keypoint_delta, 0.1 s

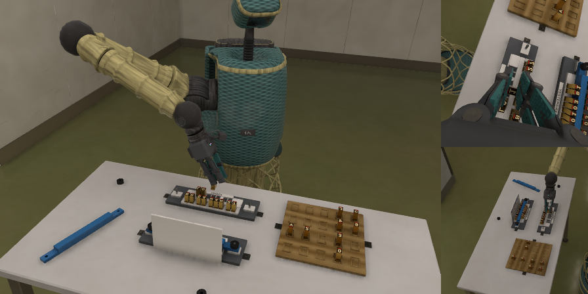R 7 713 1073, 42 90 -13, -26 -1 -96, 18. Base. Camera 1703, 1 49 87, 100 -2 0

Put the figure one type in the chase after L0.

R489506508495501484504501518 B500500500
